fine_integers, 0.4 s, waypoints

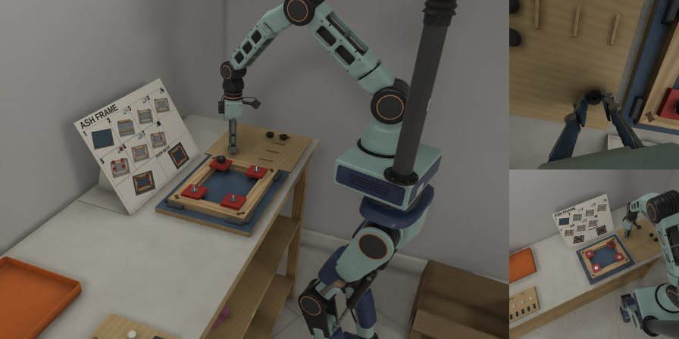R 554 67 28, 0 0 -100, -68 73 0, 30. Base. Camera -371 1191 772, 51 -70 -50, -80 -61 4
55358,6726,2792,-11438,29243,-21,2973,0,0,0

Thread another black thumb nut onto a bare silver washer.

55356,6730,4503,-11437,29222,-28,2094,-13,13,0
